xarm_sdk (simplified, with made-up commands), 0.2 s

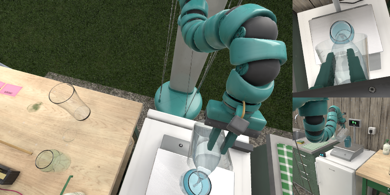R 763 109 339, 50 1 -86, 0 -100 -1, 22. Camera 895 -24 743, -47 -20 -86, -31 95 -5
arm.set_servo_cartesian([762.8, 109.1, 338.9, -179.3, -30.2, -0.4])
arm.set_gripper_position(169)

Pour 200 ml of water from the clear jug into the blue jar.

arm.set_servo_cartesian([764.6, 110.0, 341.3, -179.6, -28.8, 0.1])
arm.set_gripper_position(0)
